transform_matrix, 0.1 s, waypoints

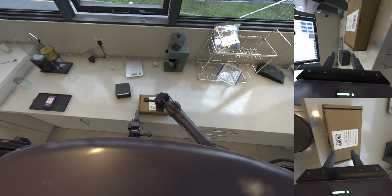R 470 -49 137, 34 1 -94, 94 4 34, 50. L 384 94 130, 97 3 -26, -26 -1 -97, 51. Base. Camera 120 6 839, 49 4 -87, 8 -100 0
right matrix: -0.037 0.940 0.340 0.470 0.999 0.035 0.010 -0.049 -0.002 0.340 -0.941 0.137; gripper: 0.050
left matrix: 0.033 -0.260 0.965 0.384 -0.999 -0.009 0.032 0.094 0.001 -0.966 -0.260 0.130; gripper: 0.051
base: 0.000 0.000 0.000

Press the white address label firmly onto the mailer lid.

right matrix: -0.036 0.941 0.338 0.454 0.999 0.034 0.011 -0.095 -0.001 0.338 -0.941 0.162
left matrix: 0.050 -0.260 0.964 0.384 -0.999 -0.016 0.047 0.093 0.003 -0.965 -0.260 0.130
base: 0.000 0.000 -0.001
